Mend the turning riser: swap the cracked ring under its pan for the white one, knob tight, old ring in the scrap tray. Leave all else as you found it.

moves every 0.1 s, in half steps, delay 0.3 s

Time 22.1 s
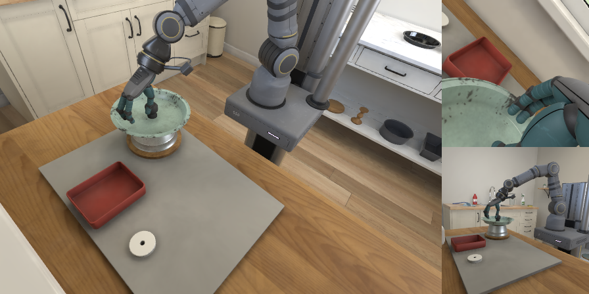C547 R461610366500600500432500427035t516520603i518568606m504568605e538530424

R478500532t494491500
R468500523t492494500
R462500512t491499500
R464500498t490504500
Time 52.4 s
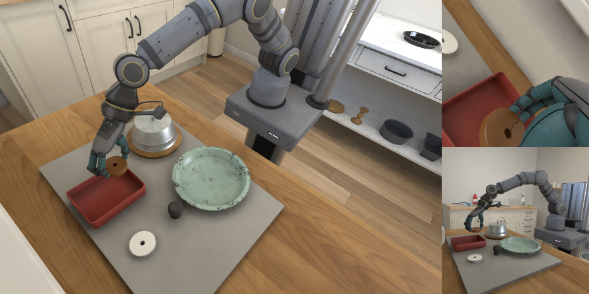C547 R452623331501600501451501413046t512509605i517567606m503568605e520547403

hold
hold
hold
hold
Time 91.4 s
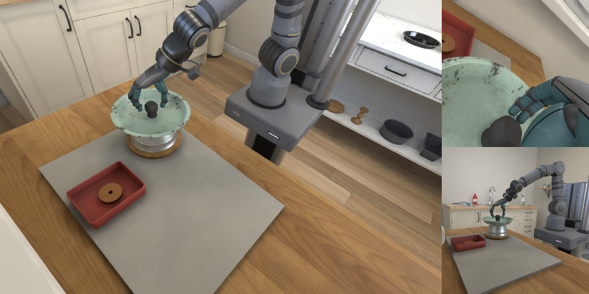C547 R465609375500600500405500468044t512510604i517568606m503568605e546528428

R492500480
R508500467
R511500462
R508500459t504503501
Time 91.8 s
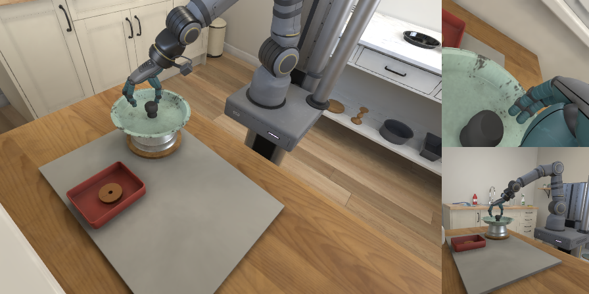C547 R460609379501600500405500468044t512510604i517568606m503568605e544528427

R495500460t507505501
R483500465t508509501
R472500477t507513500
R467500492t503514500
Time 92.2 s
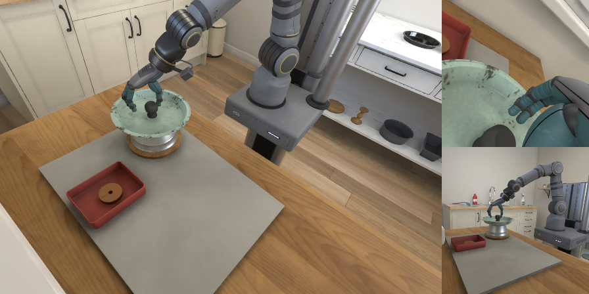C547 R462610374501600500405501468051t507504604i517568606m503568605e543529426

R465500508t499512499
R470500524t497508499
R480500534t495504500
R489500538t493500500
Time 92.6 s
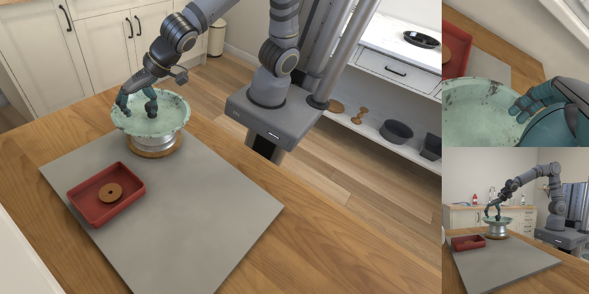C547 R459610369501600500405501468044t518510605i517568606m503568605e539530423

R504502536t492496501
R516502530t492493501
R526502520t494490501
R531502507t496488501
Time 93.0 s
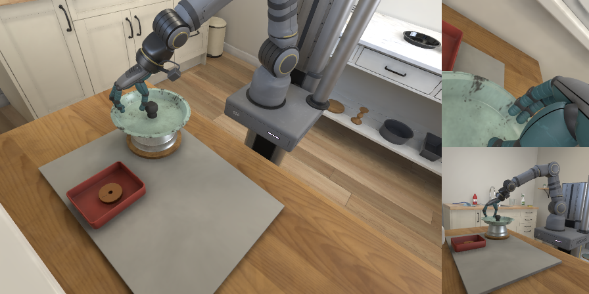C547 R455609372500600500405500468034t519520604i517568606m503568605e538530424

R533502491t500487501
R528500478t503489500
R520500468t506491500
R507500461t508496500
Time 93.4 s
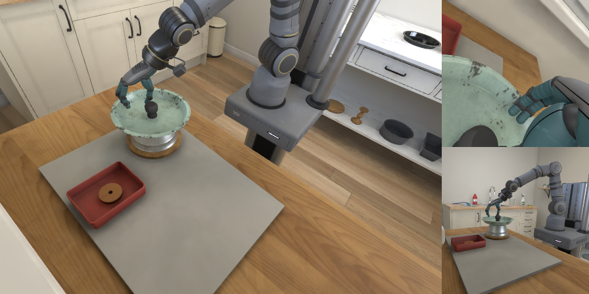C547 R458610377500600500405500468037t508517604i517568606m503568605e542529426

R493500461t509500501
R481500469t509505501
R471500483t506508500
R466500496t503511500
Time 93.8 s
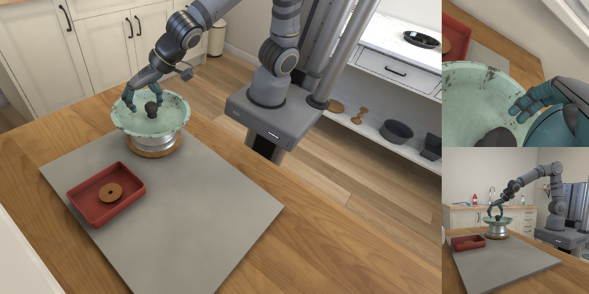C547 R462610373500600500405500468052t507502604i517568606m503568605e543529426

R468500513t500510500
R471500526t496510500
R482500535t494508500
R492500541
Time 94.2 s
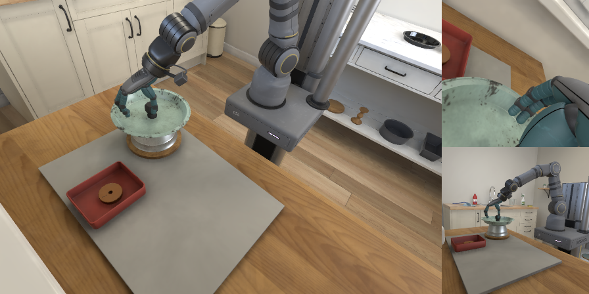C547 R458610369501600500405501468050t519505604i517568606m503568605e539530423

R507502539t490499500
R519502531t489494501
R529504517t491490501
R533502501t494488501
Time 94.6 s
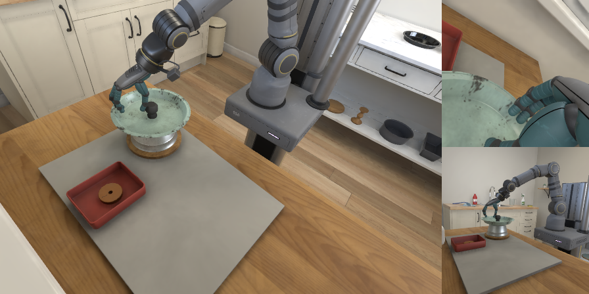C547 R455610372500600500405500468036t521518604i517568606m503568605e538530424

R532502487t498487500
R527500473t502489500
R521500464t506491501
R514500456t509496501
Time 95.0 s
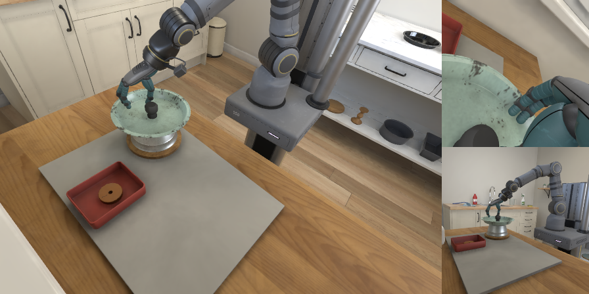C547 R457610377500600500405500468036t508519604i517568606m503568605e542529426

R514500464t510501501
R515500481t508505501
R516498512t503506500
R514498536500496500500t500505500
